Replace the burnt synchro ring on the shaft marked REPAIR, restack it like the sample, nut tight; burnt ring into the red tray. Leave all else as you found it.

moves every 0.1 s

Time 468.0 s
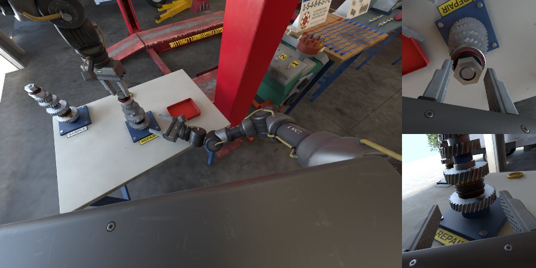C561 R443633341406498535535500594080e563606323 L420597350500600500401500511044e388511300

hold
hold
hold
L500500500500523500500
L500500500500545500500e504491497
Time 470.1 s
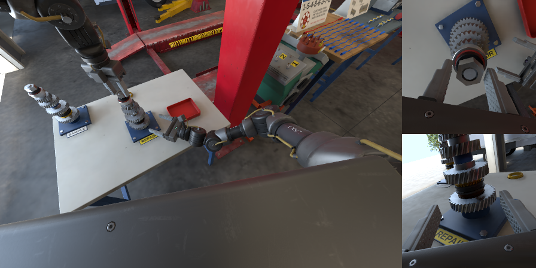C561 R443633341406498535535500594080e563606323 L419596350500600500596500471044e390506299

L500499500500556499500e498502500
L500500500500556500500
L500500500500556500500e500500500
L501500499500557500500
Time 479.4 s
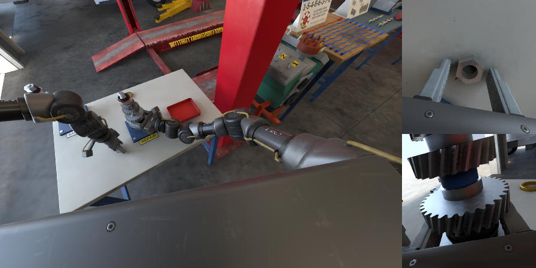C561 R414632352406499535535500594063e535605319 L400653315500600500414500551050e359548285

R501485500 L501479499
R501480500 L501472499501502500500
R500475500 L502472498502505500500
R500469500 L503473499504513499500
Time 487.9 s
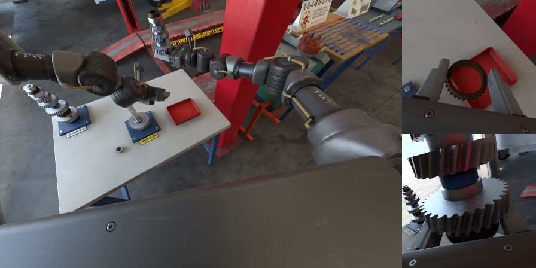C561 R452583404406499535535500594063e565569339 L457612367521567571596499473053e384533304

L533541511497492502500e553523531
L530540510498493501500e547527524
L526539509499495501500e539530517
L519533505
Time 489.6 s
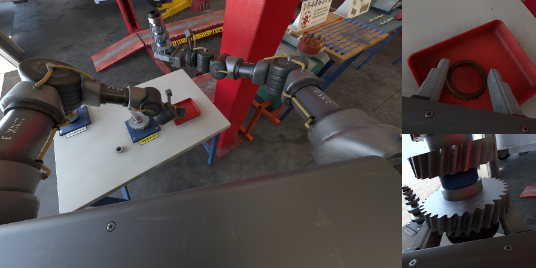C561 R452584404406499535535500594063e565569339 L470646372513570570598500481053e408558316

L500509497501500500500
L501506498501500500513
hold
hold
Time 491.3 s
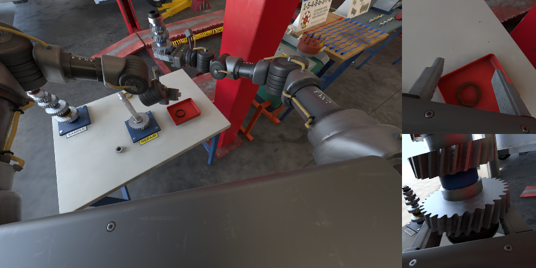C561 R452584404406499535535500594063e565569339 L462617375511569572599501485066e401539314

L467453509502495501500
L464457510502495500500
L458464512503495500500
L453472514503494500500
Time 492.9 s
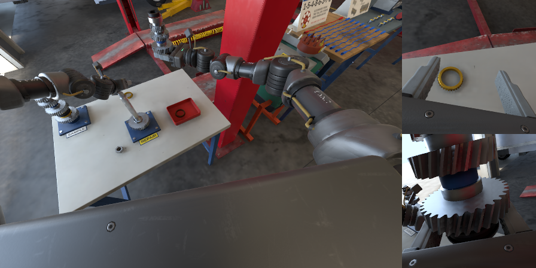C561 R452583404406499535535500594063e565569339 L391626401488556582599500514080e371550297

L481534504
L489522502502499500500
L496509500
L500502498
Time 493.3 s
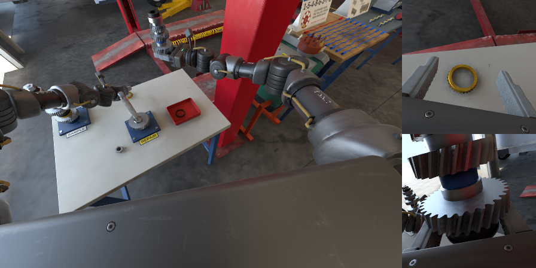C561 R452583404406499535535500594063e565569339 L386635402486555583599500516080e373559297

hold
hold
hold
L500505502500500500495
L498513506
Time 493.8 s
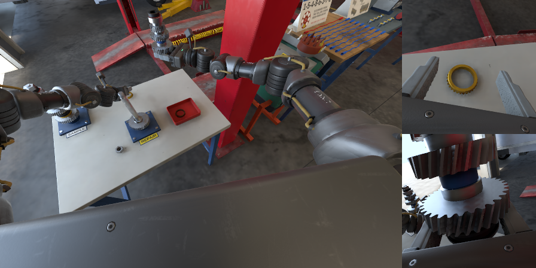C561 R452583404406499535535500594063e565569339 L386638404487555583599500516075e373560298

L497520509
L498521510
L498518507501499500500
L499513503
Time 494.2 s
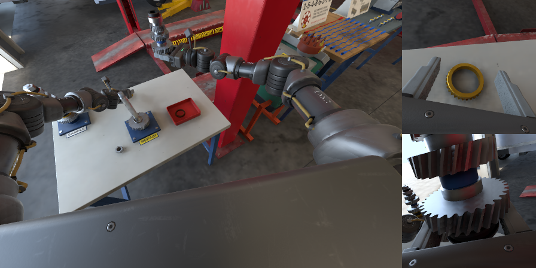C561 R452583404406499535535500594063e565569339 L385647408486555583599500517075e380568301

L500509501
L500508500
L500504499
hold
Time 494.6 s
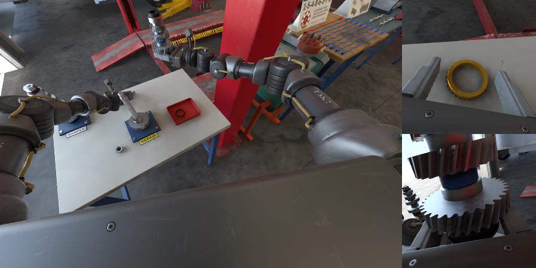C561 R452583404406499535535500594063e565569339 L385650409486554583599500517075e382572302

hold
L501497498500500500460
L501497498500500500460
L501497498500500500460
L500497498501500500460
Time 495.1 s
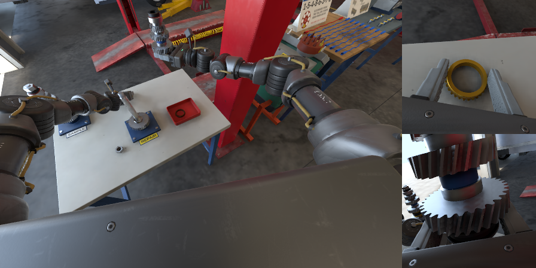C561 R452583404406499535535500594063e565569339 L385650409486555582599500517053e383572302

L500497498501500500460
L500497498500500500490
L501495498500500500490
L501487498500500500490
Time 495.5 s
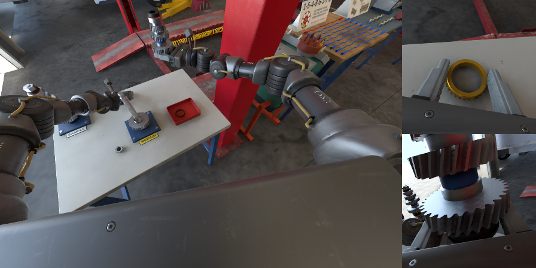C561 R452583404406499535535500594063e565569339 L385650409486555582599500517053e383572302

L501476497
L502461495500502500500
L505449491500504500500
L510445483498507500500
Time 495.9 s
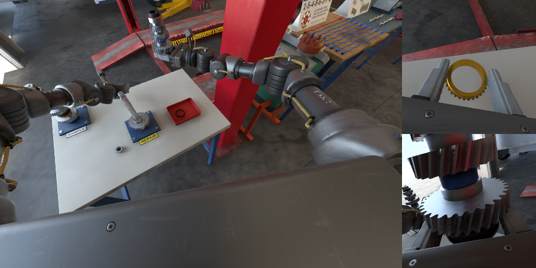C561 R452583404406499535535500594063e565569339 L386634407489555583599500513053e376562299

L515446476497510500500
Re501499500 L518448472497513500500e474457478
L519449470498514500500e476460476
L520450469498514500500e478463473
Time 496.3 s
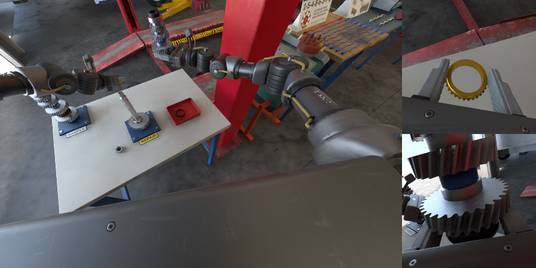C561 R452583404406499535535500594063e565569339 L393614396503558581600500496053e365545291

L520450469499515500500e480468473
L520450468499515499500e482470472
L521451467500515499500e484472472
L524457462501515500500
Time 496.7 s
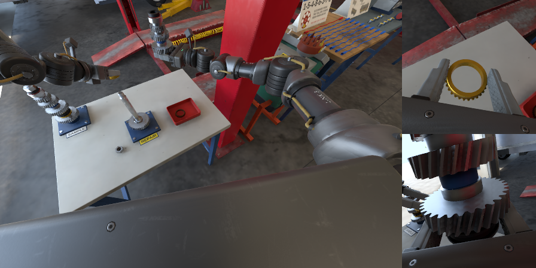C561 R452584404406499535535500594063e565569339 L401595384520559578597500475053e357532280

L527464457501515500500
L529477452502513499500
L531486449502512498500
L531494449502511499500e487503475
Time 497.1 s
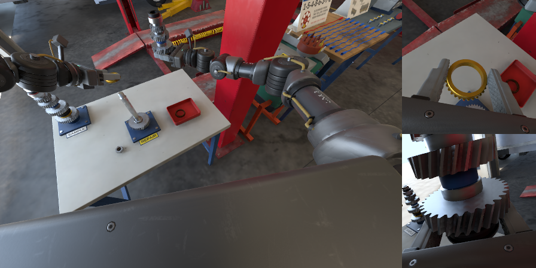C561 R452584404406499535535500594063e565569339 L413587365535557575591500458053e350529267

L529498452502510499500e489503478
L524499461502508499500
L517499472502506499500
L509499484
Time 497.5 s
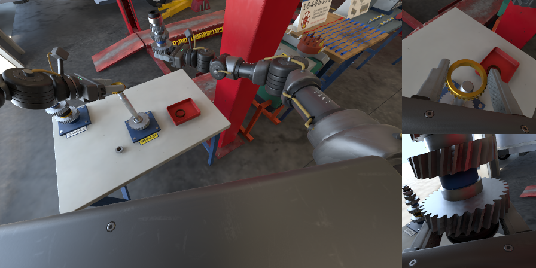C561 R452584404406499535535500594063e565569339 L421587352542554572586500449053e347531260

hold
hold
hold
hold
hold
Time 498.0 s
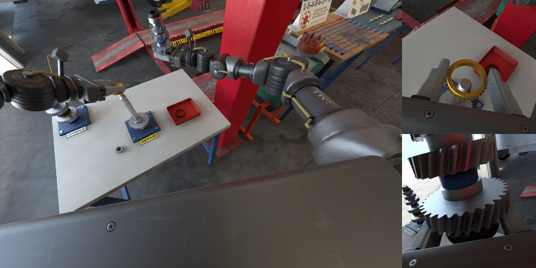C561 R452584404406499535535500594063e565569339 L421587351543554572586500449053e346531259

L501498497
hold
L501498496
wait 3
L501508497
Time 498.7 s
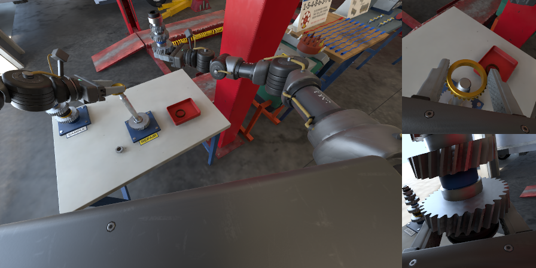C561 R452584404406499535535500594063e565569339 L421587351543554572586500449053e346531259

L502520497500500501500
L502534498498500501500
L501545499497500502500
L501552499497500502500
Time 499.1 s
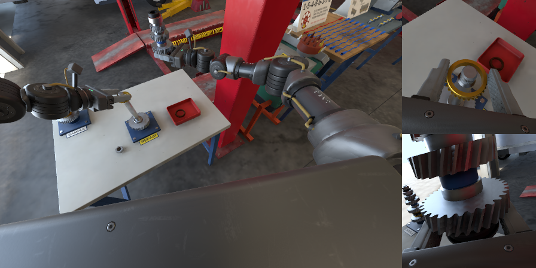C561 R452584404406499535535500594063e565569339 L421601351542557571586500449053e347538263

L501555498497500502500
L501554497497500502500
L501549498497500502500
L501539498497500502500
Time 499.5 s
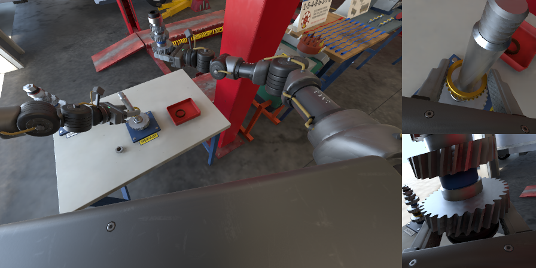C561 R452584404406499535535500594063e565569339 L422624352540562568586500449053e349550270

L501526498
L501512497
hold
L500497497500500501500
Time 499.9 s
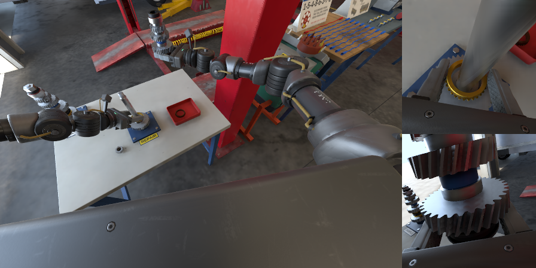C561 R452584404406499535535500594063e565569339 L422632352540563567586500449053e351554272

hold
hold
hold
hold
L501499498
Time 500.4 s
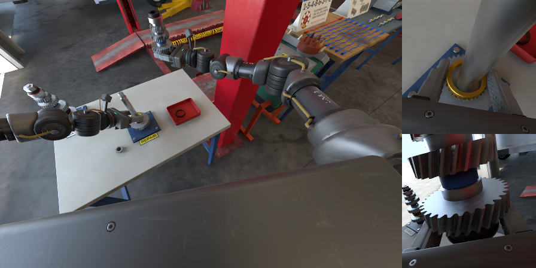C561 R452584404406499535535500594063e565569339 L422631352539564566586500449053e351554272

L501501498
L501503498
L501502497
L500501496
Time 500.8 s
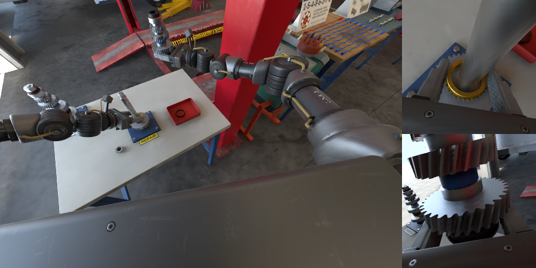C561 R452584404406499535535500594063e565569339 L422633352539564566586500449053e351555272

L500500496
L499499495
L499499495
L500500496501500499500
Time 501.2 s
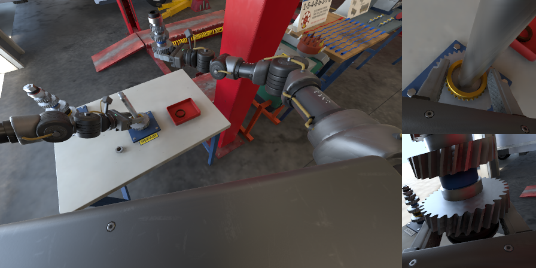C561 R452584404406499535535500594063e565569339 L421634351539564566586500449053e351555272

L500501497502500498500
L500501497504500498500
L500502497506500497500
L501502498506500497500
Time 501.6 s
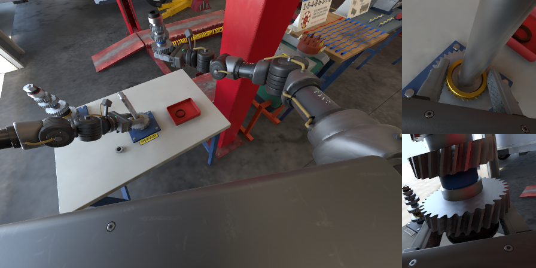C561 R452584404406499535535500594063e565569339 L421635351541559569586500449053e350559270

L501502498506500497500
hold
hold
hold
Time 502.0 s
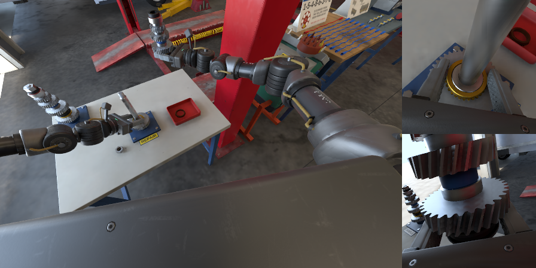C561 R452584404406499535535500594063e565569339 L421636351543555572586500449053e350562268

L501498497501500500520
hold
hold
L500498498
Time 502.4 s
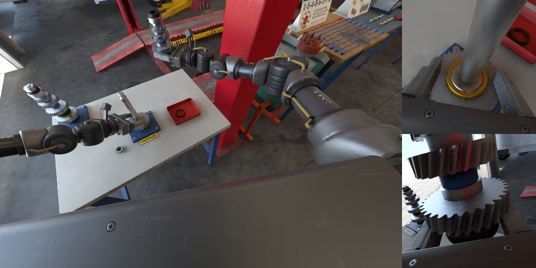C561 R452584404406499535535500594063e565569339 L421636351543554572586500449073e349562268

hold
hold
R499493495 L500495496
R496493491 L498488494
R492493485 L494482487
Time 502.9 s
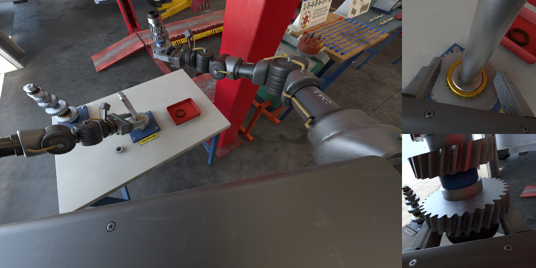C561 R452584403407499536535501593063e565569338 L421634350543554572586500449073e349561267

R489492479 L489480478500500500500
R486492474501499501500 L484479468
R483493471 L480478460e482492449
R481494470 L477477457e483491442
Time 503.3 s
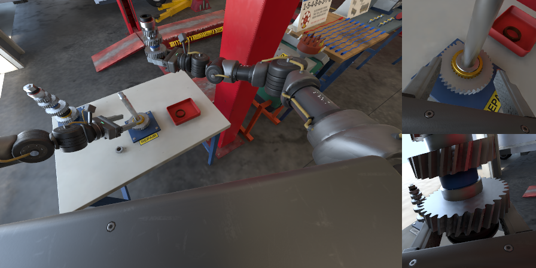C561 R446584395406499535535500594063e564570338 L414626339543554572586500449073e342557252

R480494469 L477478457
R481493469 L481481463
R482493469e491501500 L487486472
R482494469e489501500 L493491482
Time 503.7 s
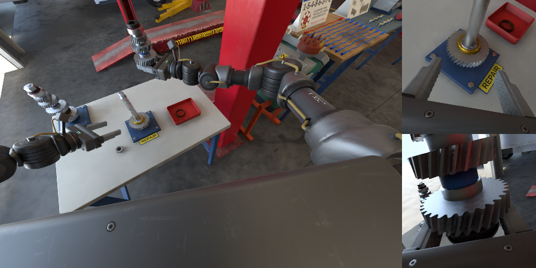C561 R437584383406499535535500594063e561571339 L406619325543554572586500449073e338554231

R482494470e489502499 L497495492
R482494471e486503499
R481494470e486504498
R481495469e484504498
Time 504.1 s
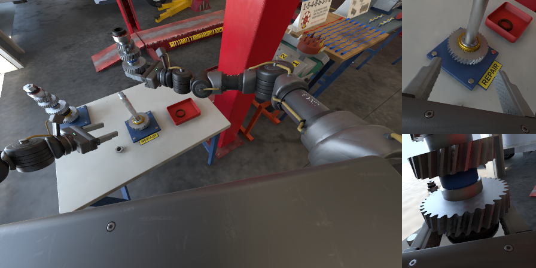C561 R429584372406499535535500594063e556573338 L405618323543554572586500449073e338553228

R481494469501500502500e484505497
R482494469e482504497
R482494469e482503497
R483494472
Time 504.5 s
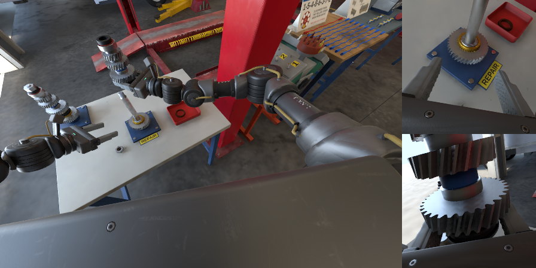C561 R421584360406498535535500594063e549575337 L405618323543554572586500449073e338553228

R485494475
R489494480
R493494484
R496494489
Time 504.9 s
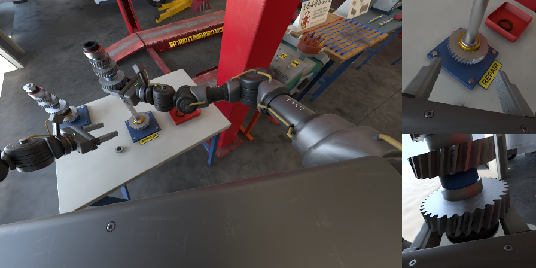C561 R415584352406498535535500594063e544577335 L405618323543554572586500449073e338553228

hold
R501494498
hold
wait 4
R502495499 L502499499
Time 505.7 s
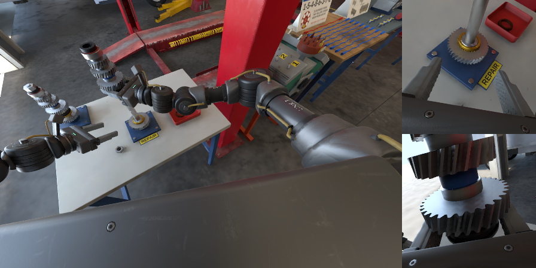C561 R414584351406498535535500594063e543577335 L405618323543554572586500449073e338553228

hold
hold
hold
R501497498 L500496499496497497460
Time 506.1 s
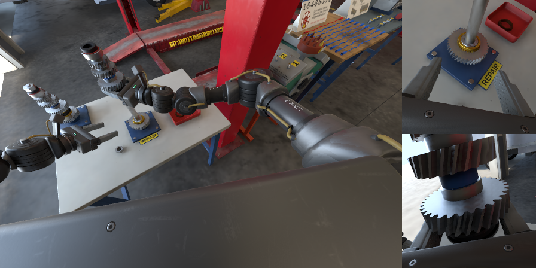C561 R415585351406498535535500594063e543577335 L405618323543554572586499449073e338553229

R501501498 L498493501491493494460
R502506499 L496489503485487489460
R502508499 L495487504480483486471
R502510499 L494485505477479484500
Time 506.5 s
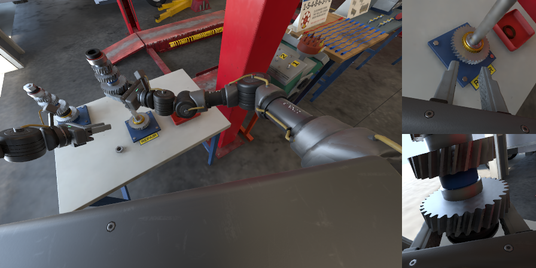C561 R415590351406498535535500594063e543580334 L403614325539564566592474470028e338551231

R501510498 L493485505476476483500
R501509498 L492484505476474484500
R501511498 L493484504476473485500e504478525
R501514497 L492483505476471486500
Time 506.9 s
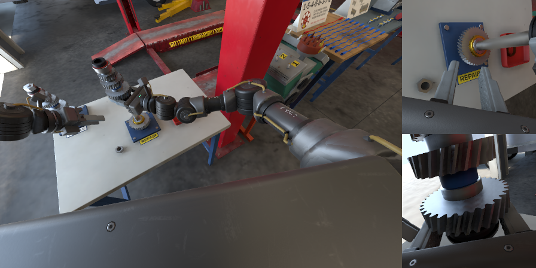C561 R415597351406498535535500594063e542584332 L399608328533577555586451517028e339544240

R501517498 L492483505477470487500
R501521498 L492483505478469488500
R501523498 L493483504479468490500
R501525498 L492483504479467491500
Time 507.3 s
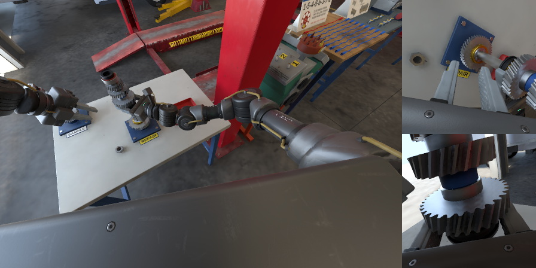C561 R415608351406498535535500594063e541591329 L395602331524588542558453566028e343535250

R501524498 L492483504480466492500e513475527
R501523498 L493483504481466494500
R501523498 L493483504482466496500
R501522498 L493483504483465497500e518476526
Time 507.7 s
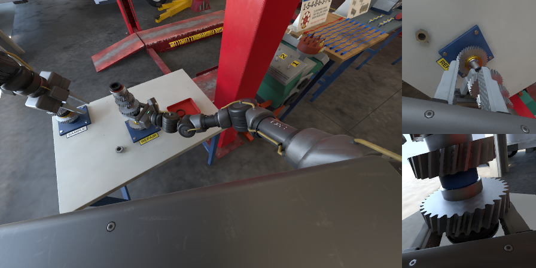C561 R414621351406498535535500594063e539598324 L391596333515595526514472595028e348526261

R501520498 L492482504484464498500e522469525
R501514498 L492481504485464500500e525465523
R501509498 L492481504486464501500e528466524
R501507498 L493483503487465502500e528469521
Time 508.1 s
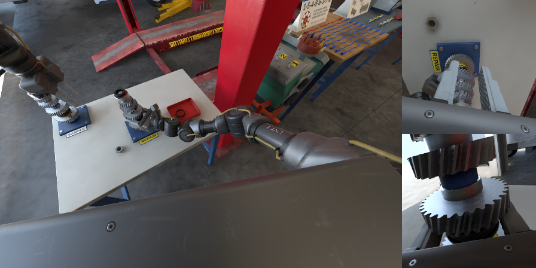C561 R414628351406497535535500594063e536603320 L387589336506599510464493593028e358513271

R501506498 L493484503489468503500e529471520
R501506498 L495488501492476504500e523480516
R501503498 L497491500495484503500
R501500498 L499495499497492501500
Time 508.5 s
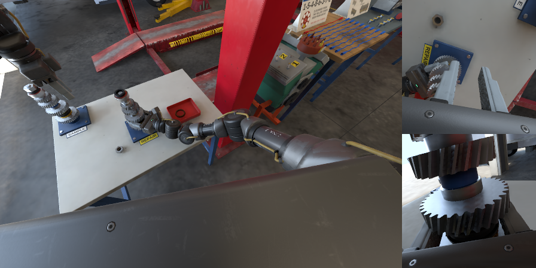C561 R414632351406497535535500594063e535606318 L385585337501600501437500578028e367504277

hold
hold
hold
R501500498500500500516 L510499501
L521499505
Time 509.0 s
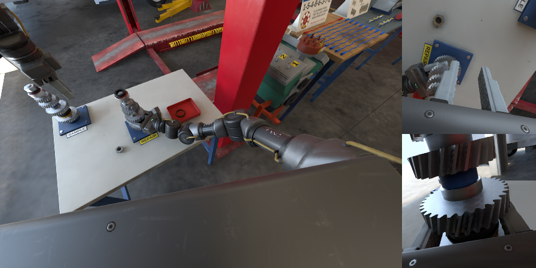C561 R415632352406498535535500594063e535606318 L386585338501600500436501577028e369504279

L535499511
L545500515
L551500518500500501500e530496525
L551500518e533496525
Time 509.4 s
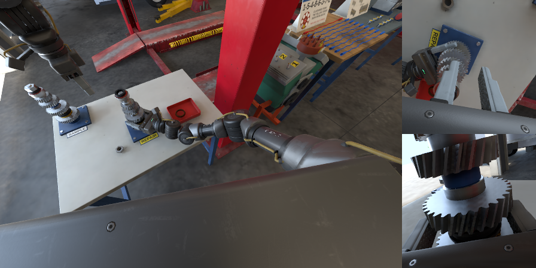C561 R414632351406497535535501594079e535606318 L403585343500600500436500577028e378504288

L548500517e531498523
R502500500 L541502514e526501520
R507500499 L527506509e517503514
R515501496 L513509505
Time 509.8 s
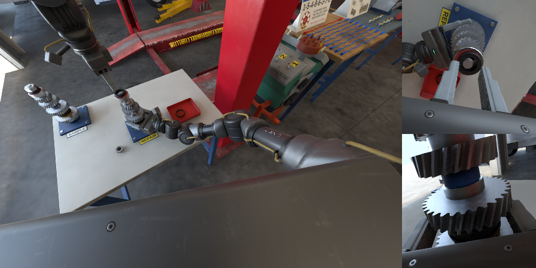C561 R415632351406497535535500594079e535606318 L419586349499600500436500577028e389504296

R526501491 L505512502
R534501487e534499511 L502514500
R540498486 L500514500
R543495485 L499513500
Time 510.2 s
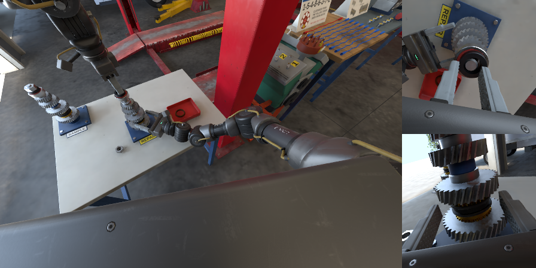C561 R428632347406498535535500594079e549605322 L420592350500600500436500577028e389507299

R542492485 L499511501
R537489486 L499510500
R528491489 L499515501
R518495494 L499518501
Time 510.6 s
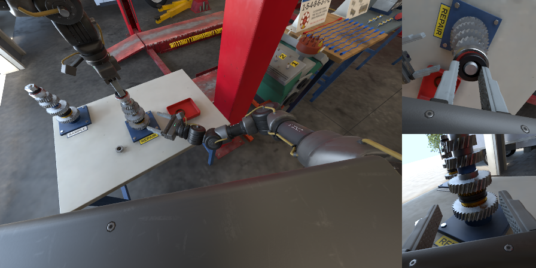C560 R443628341406498535535500594079e564604325 L420594351500600501436499577028e388509300

R508498498 L498519501
R502499500 L498519501499500499500
L498519501
L498522501
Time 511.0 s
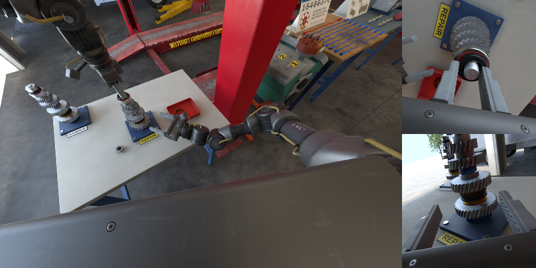C560 R445627341406497535535500594079e566604326 L420598351500600500436500577028e387512302

L497518501
L497515501
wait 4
R498502504
R497504505
